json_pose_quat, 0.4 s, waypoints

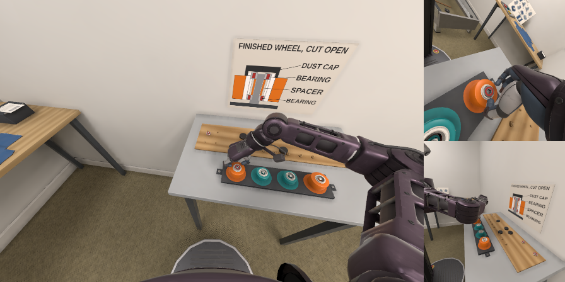R 405 -89 913, 7 -4 -100, -15 99 -5, 20, tips 14 17 90, 14 63 92, 5 36 61, -8 33 53, -18 33 48. Base. Camera 129 -2 1361, 66 1 -75, 1 -100 0
{"arm": {"position": [0.405, -0.089, 0.913], "rotation": [0.031, -0.078, 0.996, -0.024], "gripper": 0.020, "thumb": [0.014, 0.017, 0.090], "index": [0.014, 0.063, 0.092], "middle": [0.005, 0.036, 0.061], "ring": [-0.008, 0.033, 0.053], "little": [-0.018, 0.033, 0.048]}, "base": [0.000, 0.000, 0.000]}

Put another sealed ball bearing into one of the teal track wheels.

{"arm": {"position": [0.536, -0.020, 0.924], "rotation": [0.012, 0.097, 0.995, -0.010], "gripper": 0.019, "index": [0.014, 0.062, 0.092], "middle": [0.005, 0.036, 0.062], "ring": [-0.008, 0.033, 0.055], "little": [-0.018, 0.032, 0.050]}}
